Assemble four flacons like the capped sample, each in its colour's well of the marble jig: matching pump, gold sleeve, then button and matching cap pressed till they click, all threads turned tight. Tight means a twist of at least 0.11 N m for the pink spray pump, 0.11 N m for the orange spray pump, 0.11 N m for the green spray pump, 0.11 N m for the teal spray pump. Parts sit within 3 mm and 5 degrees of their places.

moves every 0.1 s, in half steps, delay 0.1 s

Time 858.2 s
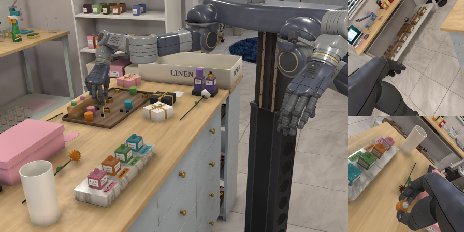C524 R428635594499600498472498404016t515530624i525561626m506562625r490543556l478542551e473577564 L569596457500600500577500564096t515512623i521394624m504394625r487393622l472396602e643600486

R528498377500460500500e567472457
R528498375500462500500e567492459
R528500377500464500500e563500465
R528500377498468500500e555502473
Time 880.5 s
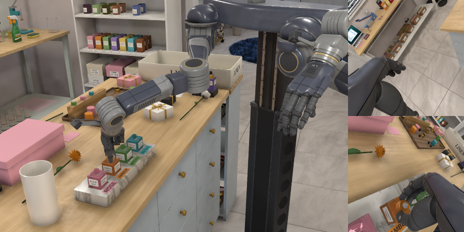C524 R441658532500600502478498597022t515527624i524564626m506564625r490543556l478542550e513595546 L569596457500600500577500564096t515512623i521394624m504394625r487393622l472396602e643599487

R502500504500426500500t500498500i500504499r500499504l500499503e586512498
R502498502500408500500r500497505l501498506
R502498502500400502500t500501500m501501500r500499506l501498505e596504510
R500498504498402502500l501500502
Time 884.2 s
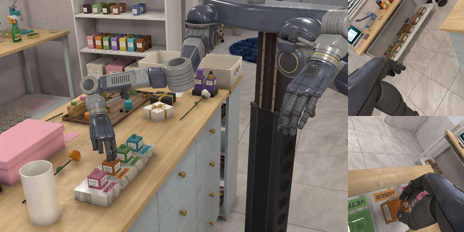C524 R441658533501600498530498405017t515531624i524563625m506563625r490540564l479539557e501595548 L569596457500600500577500564096t515512623i521394624m504394625r487393622l472396602e643599486

R502498502500584500500m500491497r500500497l501501498
R502498502500598500500r500500497l500500498e592476482
R502498502500602502500t503518494i498492497r500500497l500500498
R500500502500600502500t503521493i498491497m500490496l500500498e596476496
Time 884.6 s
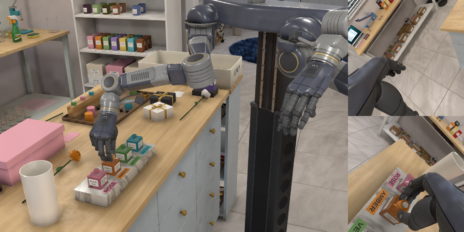C524 R441658532500600498465498406017t514531624i524562625m506562625r490540561l479540555e516591544 L569596457500600500577500564096t515512623i521394624m504394625r487393622l472396602e643599487

R500500502500596500500t503523492i498490496m499488495r500501497l500501498
R500500504502592500500l500501498e564446501
R500500502502576500500e538438505
R500498502500558502500t503521493i498490497m500490496r500501499l500501499
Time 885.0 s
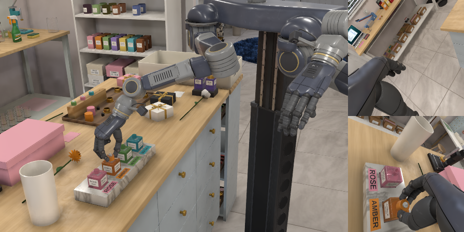C524 R442659533499600499412499452016t514531624i524562625m506562625r490541558l479541552e534583544 L569596457500600500577500564096t515512623i521394624m504394625r487393622l472396602e643599487

R500498502500548502500t503518494i498492498m500491496l500501499
R500498500500546500500t503516495i499493498m500492497r499501499
R500498500500550500500i499493498r499501499
R498498502500556500500t503517495e530590509
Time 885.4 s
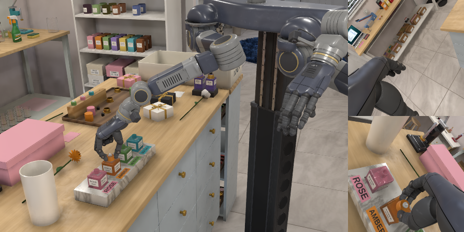C524 R441658532498600500400498493016t515531624i524562625m506562625r490542556l478542551e541580545 L569596457500600500577500564096t515512623i521394624m504394625r487393622l472396602e643599486

R500500502500560500500t503519493i498491497m500491496r500502499e522612514
R500500502500564500500t503522492i498490496m500490495e498604516
R500500502500576500500t503523492m500489495
R500500504500592500500
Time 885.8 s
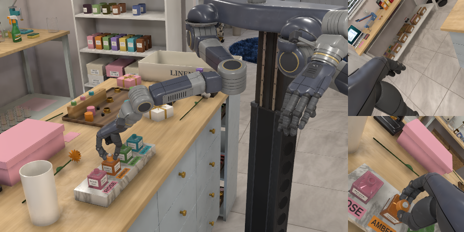C524 R442659532498600501406498534016t514531624i524562625m506562625r490543556l478542551e543598548 L569596457500600500577500564096t515512623i521394624m504394625r487393622l472396602e643599486

R498500504498600500500
R498500502498602500500
R500500504500594500500t508520493i498492498e390468490
R500498504500580498500t511522492i498491497m499486494
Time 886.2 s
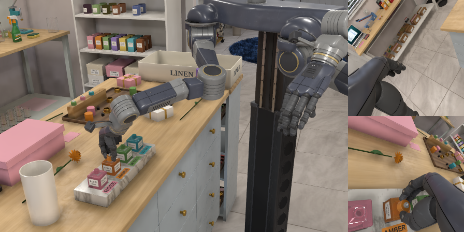C524 R441659532498600502454497589015t509532623i524561624m507564625r490543556l478542551e526601546 L569596457500600500577500564096t515512623i521394624m504394625r487393622l472396602e643599486

R502496504498550500500
R502498504498520500500t514522493
Rt515522492i498491497
hold
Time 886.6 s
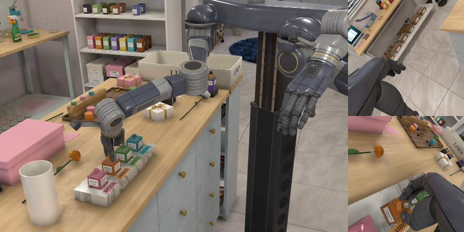C524 R441659532499600503483497598015t507532623i524561624m507563625r490543556l478542551e512597546 L569596457500600500577500564096t515512623i521394624m504394625r487393622l472396602e643599487

Rt513518495i498493498m499489496
Rt505507499i499497499m499496499
R500496504t500499500i500501500m500501500
R500494502t500498500i500502500m500502500
R502490502t501497500i500503500m501503500
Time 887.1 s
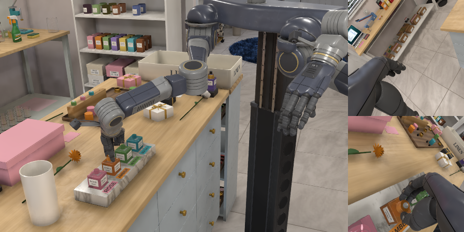C524 R441658532500600502483497598018t507530623i524562625m507564626r490543556l478542551e512597546 L569596457500600500577500564096t515512623i521394624m504394625r487393622l472396602e643599486

R502466504t501496500i500504500m500504500
R500438510t504492500i500508500m500508499r500499502l500499501e510468494
R485442546500494500500t505493501m499506500r500498506l500498505e518472492
R468462591500490500500t505495501r500498504l500499504
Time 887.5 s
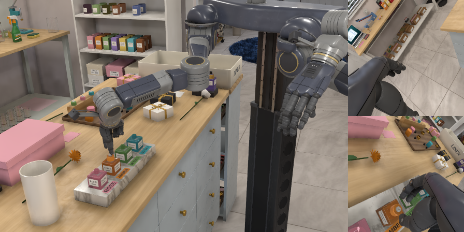C524 R441649534499600502482498598030t509524623i524569625m507571625r490543557l478541552e513593545 L569596457500600500577500564096t515512623i521394624m504394625r487393622l472396602e643599486

R460480619500486500500t504498500r500498506l500499503
R456492627500482500500t503500500i499501501r500499505l501498503e512510500
R455500629500480500500r500499505e500508502
R455502629500478500500r500500502l501499503e490506502
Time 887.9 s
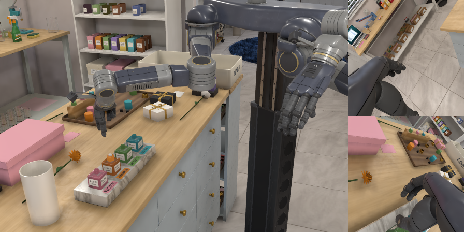C524 R431646559500600502471498596036t514521624i524572625m506573626r490540564l478539557e518593545 L569596457500600500577500564096t515512623i521394624m504394625r487393622l472396602e643599486

R455500629500476502500r500500501e476506504
R455500629500474502500e464502505
R453500629502472502500l500501501e450490507
R453502629502472500500
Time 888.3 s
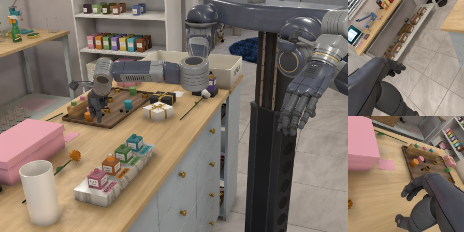C524 R421646587499600501453499588036t515522624i523572626m506573626r490540566l479538559e513594545 L569596457500600500577500564096t515512623i521394624m504394625r487393622l472396602e643599486

R453500629500472500500
R453500629500472502500e411468526
R453500629500472502500e401458538
R453500629500472502500e389456558
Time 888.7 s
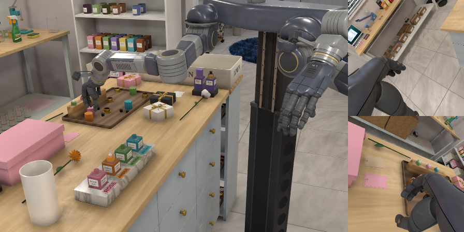C524 R411646615499600501435498576036t515522624i523572626m506573626r490540566l479539559e496588549 L569596457500600500577500564096t515512623i521394624m504394625r487393622l472396602e643599487

R453500631500472502500
R453500631500472502500
R453500629500474502500
R451500629500476502500e408496616
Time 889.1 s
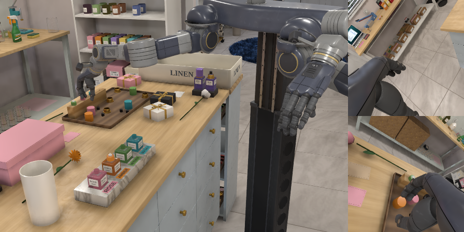C524 R401646643499600501421498561036t515522624i523572626m506573626r490540566l479539559e471580565 L569596457500600500577500564096t515512623i521394624m504394625r487393622l472396602e643599486

R451502629500476502500e422496622
R454508627498478502500e433510633
R456516623498482502500e449518631
R458524613500486502500e468524625
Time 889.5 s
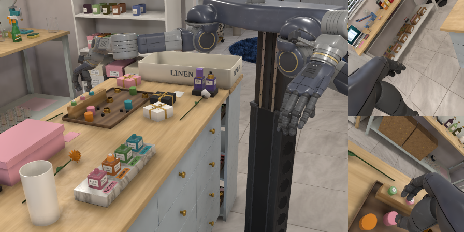C524 R391647671499600501412499547036t515522624i523572626m506573626r490540566l479539559e454581591 L569596458500600500577500564096t515512623i521394624m504394625r487393622l472396602e643599487

R468536581500490502500e482526600
R481540548500494502500e493528564
R492528518
R498510504
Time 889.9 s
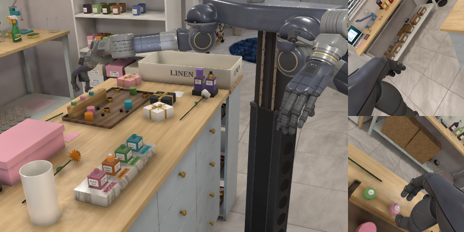C524 R385655687499600501409499541036t515522624i523572626m506573626r490540566l479539559e449587614 L569596458500600500577500564096t515512623i521394624m504394625r487393622l472396602e643599486

hold
hold
hold
hold
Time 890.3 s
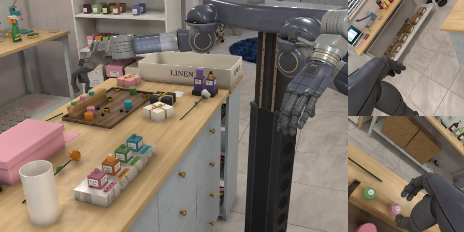C524 R385655687499600501409498541036t515522624i523572626m506573626r490540566l479539559e449587614 L569596457500600500577500564096t515512623i521394624m504394625r487393622l472396602e643599486

R502498500
R504498498
hold
hold
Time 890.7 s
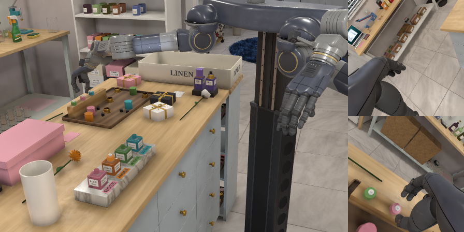C524 R385655686498600501409498541036t515522624i523572626m506573626r490540566l479539559e449587614 L569596458500600500577500564096t515512623i521394624m504394625r487393622l472396602e643599486

hold
R502518504
R502536504
R502538502
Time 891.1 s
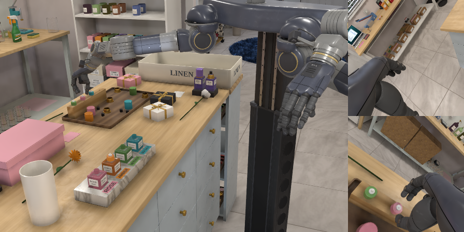C524 R385658687499600501409498541036t515522624i523572626m506573626r490540566l479539559e449588614 L569596458500600500577500564096t515512623i521394624m504394625r487393622l472396602e643599486

R502530500
R502518500
hold
hold
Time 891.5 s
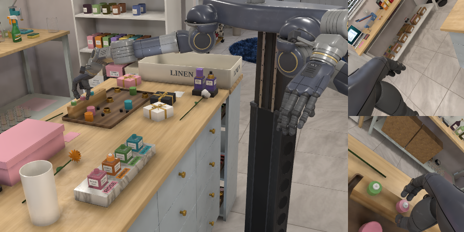C524 R385663687498600501409498541036t515522624i523572626m506573626r490540566l479539559e449592615 L569596458500600500577500564096t515512623i521394624m504394625r487393622l472396602e643599486

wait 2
Rt500504501i500494500m500494500
hold
Rt500505500i500494500m500494500
Rt500506500i500494500m500494500
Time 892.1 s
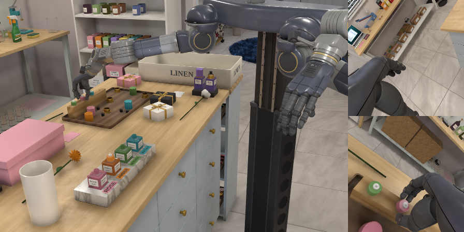C524 R385663687498600501409498541028t515525625i523567626m506568626r490540566l479539559e449592615 L569596458500600500577500564096t515512623i521394624m504394625r487393622l472396602e643599486

Rt500506500i500494500m500494500
Rt500505500i500494500m500494500
Rt500502499i500497499m500498499
Rt501509497i500495498m500497498r500500499l500500499
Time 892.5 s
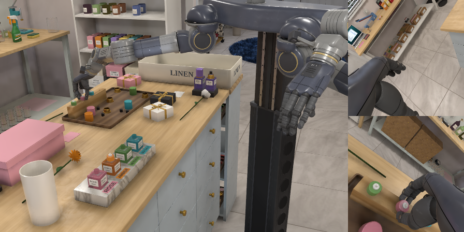C524 R385663687498600501409498541020t515528625i524562626m506562626r490540566l479539559e449592615 L569596458500600500577500564096t515512623i521394624m504394625r487393622l472396602e643599486

Rt502516495i499493497m500494497r500500497l501500497
Rt502520494i499491497m500492497
R502480502i498491497r500500497
R502446502r500500497l501500498e496466496
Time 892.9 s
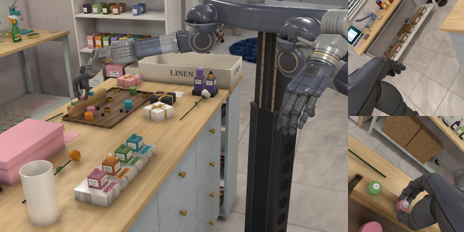C524 R385663687499600501409498541017t515530624i524562625m507562625r490540563l479539557e449592615 L569596458500600500577500564096t515512623i521394624m504394625r487393622l472396602e643599486

R502410500500498502500t503517495m499491496l500500498e496448488
R504386496r500500497l500500498e496442484
R511392468500492500500r500500497l500500498e503444464
R524424420498478498500e511450432
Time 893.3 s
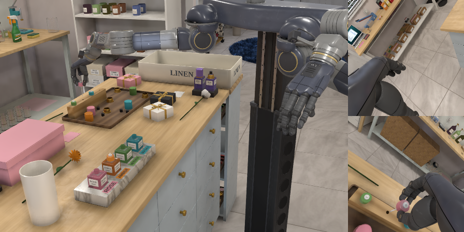C524 R385643686497600501408497540017t515530624i524562625m506562625r490540560l479539554e449582612 L569596458500600500577500564096t515512623i521394624m504394625r487393622l472396602e643599487

R532460387500466498500m500492497r500501498l500501498e520460412
R534482373500458500500e526466412
R537496369498452500500e530476419
R539500371498446498500r499501499l500501499e531480429
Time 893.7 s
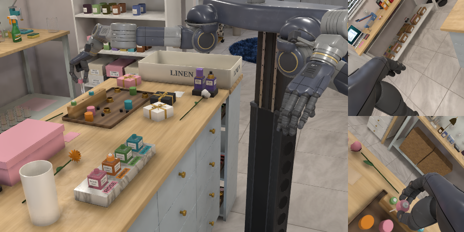C524 R392635661498600501401498514017t515530624i524562625m506562625r490541558l479540552e453573595 L569596457500600500577500564096t515512623i521394624m504394625r487393622l472396602e643599486

R538502373500440498500e533482435
R536502373500436500500e533484443
R537502371498434500500r500501499l500501499e533486449
R536502373498434498500e533490453
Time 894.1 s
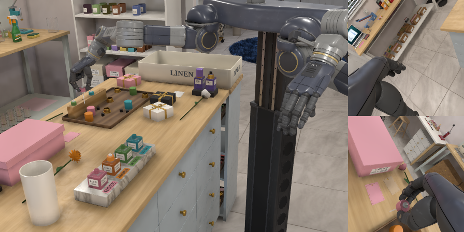C524 R400635632498600500405498469017t515530624i524562625m506562625r490541557l478541552e460568581 L569596458500600500577500564096t515512623i521394624m504394625r487393622l472396602e643599486

R534500375500432498500e533494457
R534500377500430500500e533496461
R534502379498432500500e533498463
R532500379498432498500e533500465
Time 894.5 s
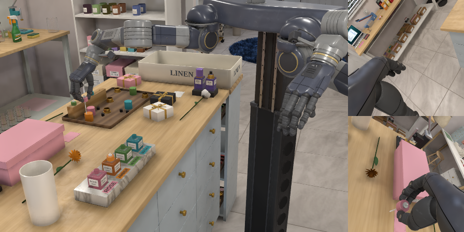C524 R408635604498600499433498426017t515530624i524562625m506562625r490542556l478542551e468566571 L569596457500600500577500564096t515512623i521394624m504394625r487393622l472396602e643599486

R532500379500432498500e533502467
R534502379498432500500e535504467
R536502377498434500500e535506469
R536500375500434500500e531508473
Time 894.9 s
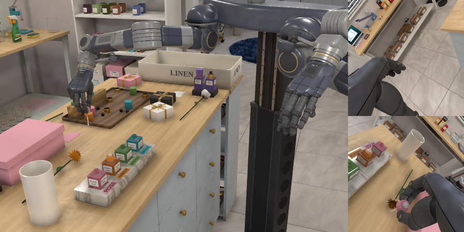C524 R416635576499600498479498402017t515530624i524562625m506562625r490542556l478542551e476567563 L569596457500600500577500564096t515512623i521394624m504394625r487393622l472396602e643599487

R534498373500436500500e531510475
R534498373498440500500e524510480
R536500375498444498500e518516484
R536500375498448498500e514518488
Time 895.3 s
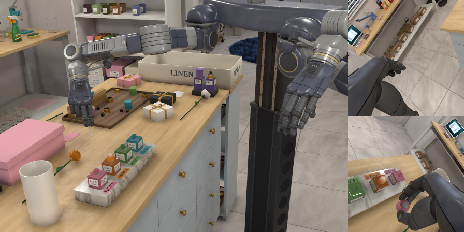C524 R424635547500600499527499404017t515530624i524562625m506562625r490542556l478542551e483568557 L569596457500600500577500564096t515512623i521394624m504394625r487393622l472396602e643599487

R534502377498454500500e504516494
R532504383498460502500e496520498
R526514402498470502500e488530502
R519524434498482500500e484528506
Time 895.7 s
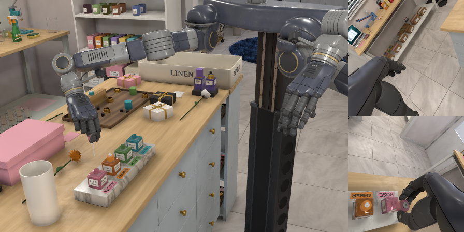C524 R431636520501600499558499418017t515530624i524562625m506562625r490542556l478542551e485572555 L569596457500600500577500564096t515512623i521394624m504394625r487393622l472396602e643599487

R511524466498490500500
hold
R500502502
hold
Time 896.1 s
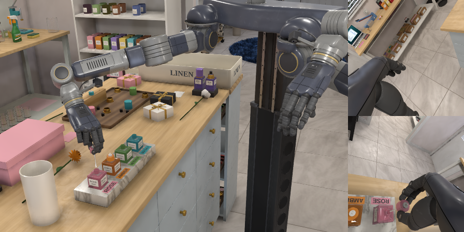C524 R433640513501600499563498423017t515530624i524562625m506562625r490542556l478542551e483577556 L569596457500600500577500564096t515512623i521394624m504394625r487393622l472396602e643599487

R500498504
R500504504
R500514504500500498500
R500528504
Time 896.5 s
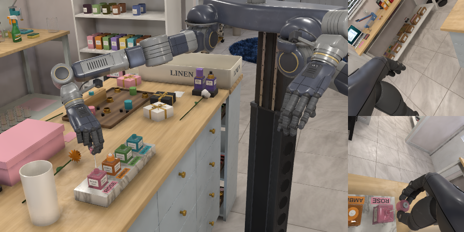C524 R433641513501600498563498422017t515530624i524562625m506562625r490542556l478542551e483577556 L569596457500600500577500564096t515512623i521394624m504394625r487393622l472396602e643599487

R500542506
R502548504
R502544504
R502534504
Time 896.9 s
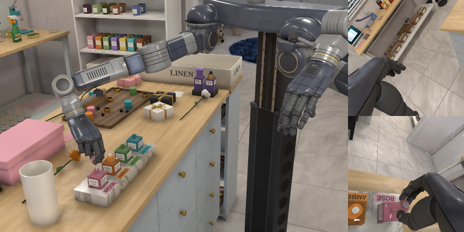C524 R433650513502600499563498423017t515530624i524562625m506562625r490542556l478542551e482582556 L569596457500600500577500564096t515512623i521394624m504394625r487393622l472396602e643599487

R502524502
R500512502
R500504504
hold
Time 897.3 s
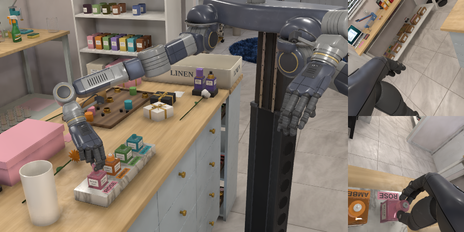C524 R433655513502600499563498422017t515530624i524562625m506562625r490542556l478542551e481586557 L569596457500600500577500564096t515512623i521394624m504394625r487393622l472396602e643599487

hold
hold
hold
R500498506
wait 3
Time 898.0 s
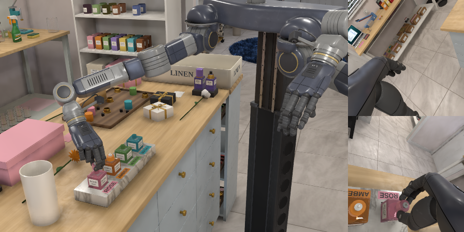C524 R433655513502600499563498422017t515530624i524562625m506562625r490542556l478542551e481586557 L569596457500600500577500564096t515512623i521394624m504394625r487393622l472396602e643599487

R502500502
R502502502
R502504504
R502504504
R502504504
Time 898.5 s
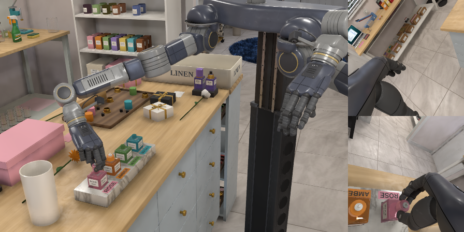C524 R433656513502600499563498422017t515530624i524562625m506562625r490542556l478542551e481586557 L569596457500600500577500564096t515512623i521394624m504394625r487393622l472396602e643599487

R502506502
hold
R500500504
hold
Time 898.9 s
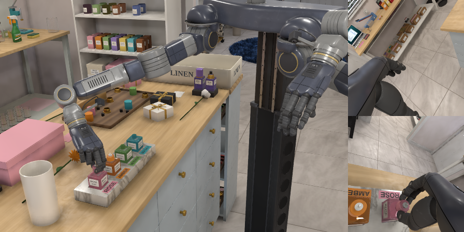C524 R433657513502600499563498422017t515530624i524562625m506562625r490542556l478542551e481587557 L569596457500600500577500564096t515512623i521394624m504394625r487393622l472396602e643599487

hold
R502500504t504520494i498489497r500501499
R502502504500506500500t504520493m499491496
R502502504500532500500e526480481
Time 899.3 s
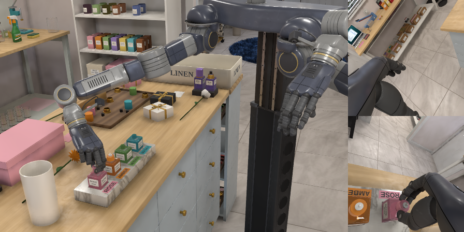C524 R433657513502600499563498422017t516530624i524562626m506562625r490543556l478542551e481587557 L569596457500600500577500564096t515512623i521394624m504394625r487393622l472396602e643599487

R502498502500564500500i498489496
R502498502500588500500
R502498502500602502500e593470458
R502498502500608502500
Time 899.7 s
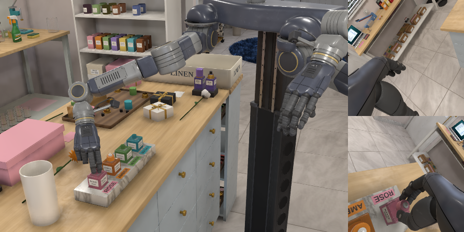C524 R433657513501600498515498401016t516530624i523562625m506562625r490543555l478542551e493581550 L569596457500600500577500564096t515512623i521394624m504394625r487393622l472396602e643599487

R502498502500606500500e601480474
R500498502500596500500
R500500504500584502500t502520494e570486491
R500500504502576502500e552480497
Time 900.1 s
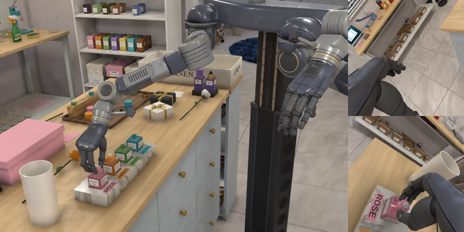C524 R434657513499600498442498419016t516530624i523562625m506562625r490543555l478542551e514577544 L569596457500600500577500564096t515512623i521394624m504394625r487393622l472396602e643599487

R500498502502566500500
R500500500500556500500
R500500500500552500500
R500498502500554500500
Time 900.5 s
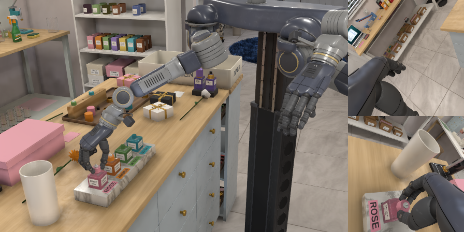C524 R434658513499600499411498455016t515530624i523562625m505562625r490543555l478542551e525575544 L569596457500600500577500564096t515512623i521394624m504394625r487393622l472396602e643599486

R500498502500558500500e534582503
R500498502500560500500e522598508
R500498502500562502500e504598514
R500498502500566502500e480578514
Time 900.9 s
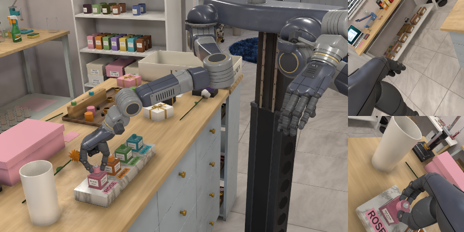C524 R434657513498600500400498503016t515530624i523562625m505562625r490543555l478542551e532597545 L569596457500600500577500564096t515512623i521394624m504394625r487393622l472396602e643599486

R500500504498574500500
R500500504498562500500
R500498504500532500500
hold
